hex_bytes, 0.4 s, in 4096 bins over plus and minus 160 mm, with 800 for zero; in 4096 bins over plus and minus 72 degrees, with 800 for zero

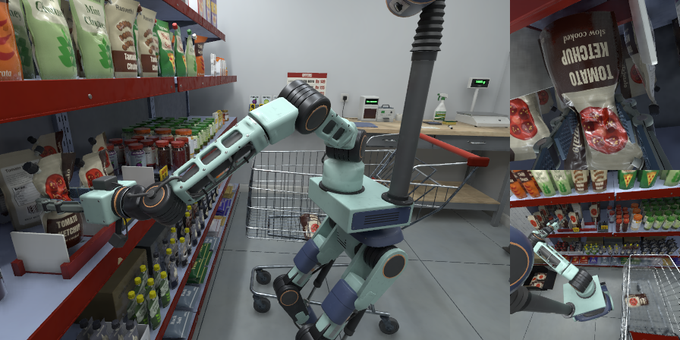R -433 272 589, -94 12 33, -33 0 -94, 56. Base. Camera 1317, 1 32 95, 100 -2 0

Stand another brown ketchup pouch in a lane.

8728048138008008009CA800800800
